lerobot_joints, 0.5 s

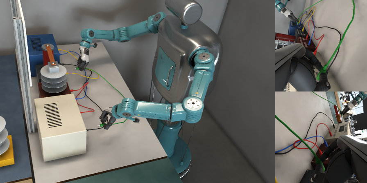R joints 45 41 -26 88 77 -70 -80, 578 -255 115, 48 -1 -88, 2 100 0, 2, tips 17 34 106, 18 58 108, 6 45 63. L joints 76 53 -78 85 101 -47 -81, 587 251 115, 48 4 -88, 2 100 5, 2, tips 18 -34 107, 19 -57 108, 6 -45 65. Torso joints 305. Base. Camera 958 1239 1158, -38 -70 -61, -91 39 13
{"right_j1.pos": 44.6, "right_j2.pos": 40.6, "right_j3.pos": -26.3, "right_j4.pos": 88.0, "right_j5.pos": 77.3, "right_j6.pos": -70.0, "right_j7.pos": -80.2, "right_grip.pos": 2, "right_thumb_x.pos": 17.3, "right_thumb_y.pos": 34.0, "right_thumb_z.pos": 106.3, "right_index_x.pos": 18.4, "right_index_y.pos": 57.5, "right_index_z.pos": 107.8, "right_middle_x.pos": 6.4, "right_middle_y.pos": 45.1, "right_middle_z.pos": 62.8, "left_j1.pos": 75.9, "left_j2.pos": 53.2, "left_j3.pos": -77.6, "left_j4.pos": 85.2, "left_j5.pos": 101.5, "left_j6.pos": -46.6, "left_j7.pos": -80.6, "left_grip.pos": 2, "left_thumb_x.pos": 18.0, "left_thumb_y.pos": -33.7, "left_thumb_z.pos": 106.5, "left_index_x.pos": 18.7, "left_index_y.pos": -56.8, "left_index_z.pos": 108.0, "left_middle_x.pos": 6.5, "left_middle_y.pos": -44.7, "left_middle_z.pos": 64.6, "t1.pos": 304.9, "forward.pos": 0.0, "left.pos": 0.0, "turn_left.pos": 0.0}

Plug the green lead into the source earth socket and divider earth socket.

{"right_j1.pos": 44.8, "right_j2.pos": 40.4, "right_j3.pos": -26.5, "right_j4.pos": 87.8, "right_j5.pos": 77.1, "right_j6.pos": -70.1, "right_j7.pos": -80.1, "right_grip.pos": 0, "right_thumb_x.pos": 18.2, "right_thumb_y.pos": 40.5, "right_thumb_z.pos": 103.1, "right_index_x.pos": 19.9, "right_index_y.pos": 50.1, "right_index_z.pos": 103.5, "right_middle_x.pos": 6.4, "right_middle_y.pos": 45.1, "right_middle_z.pos": 62.7, "left_j1.pos": 75.8, "left_j2.pos": 53.0, "left_j3.pos": -77.5, "left_j4.pos": 84.8, "left_j5.pos": 101.8, "left_j6.pos": -46.8, "left_j7.pos": -81.0, "left_grip.pos": 0, "left_thumb_x.pos": 18.0, "left_thumb_y.pos": -36.4, "left_thumb_z.pos": 105.3, "left_index_x.pos": 19.0, "left_index_y.pos": -52.5, "left_index_z.pos": 105.3, "left_middle_x.pos": 6.5, "left_middle_y.pos": -44.7, "left_middle_z.pos": 64.1, "t1.pos": 305.0, "forward.pos": 12.3, "left.pos": 12.1, "turn_left.pos": 0.1}
